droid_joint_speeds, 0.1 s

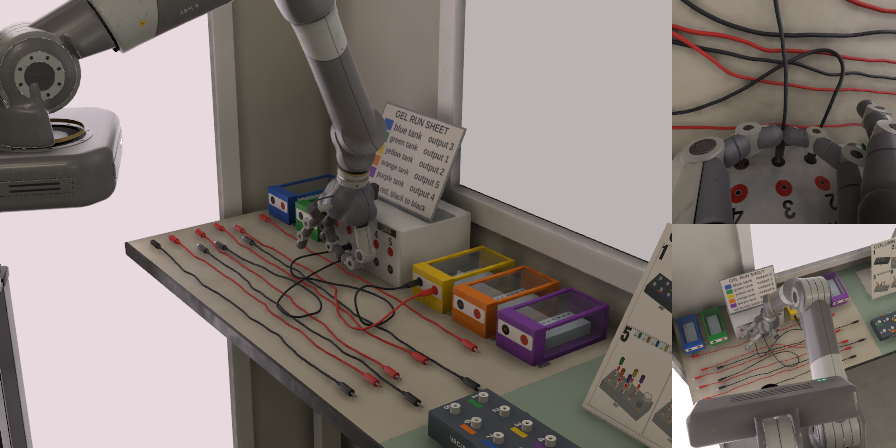R joints -15 63 13 92 -6 30 -109, 552 292 812, -9 19 -98, -49 85 21, 0, tips 0 -14 158, 30 95 177, 0 8 160, -30 96 176. Torso joints 889. Base. Camera 293 -1493 1590, 13 92 -36, 99 -14 -1

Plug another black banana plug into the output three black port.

[0.04, -0.05, 0.04, 0.16, 0.07, -0.39, 0.06, 1.00, 0.000, 0.000, -0.010, 0.000, 0.000, 0.000, 0.000, -0.015, -0.015, 0.000, 0.000, 0.000, 0.000, 0.000, 0.000, 0.00]
